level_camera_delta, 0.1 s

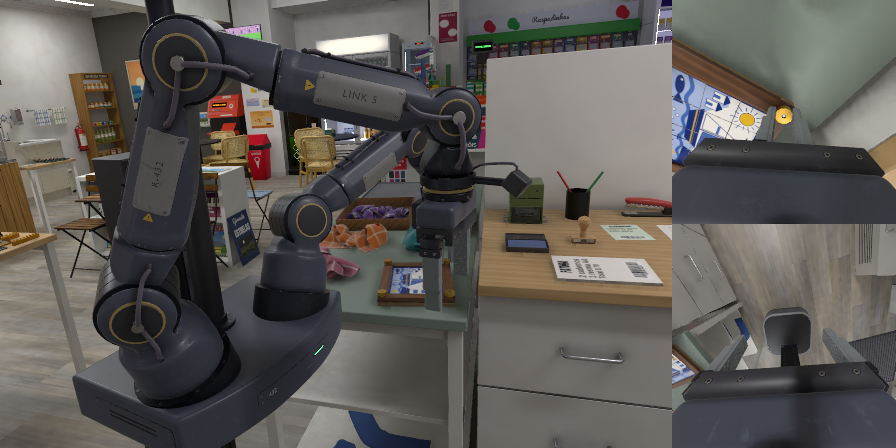R 133 270 589, 0 100 0, -51 0 -86, 110. L 296 534 1338, -1 100 0, 97 1 25, 22. Base. Camera 576, -2 28 96, 100 8 0

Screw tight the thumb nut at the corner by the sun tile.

R500500500 L500500500500503500491 B500500500
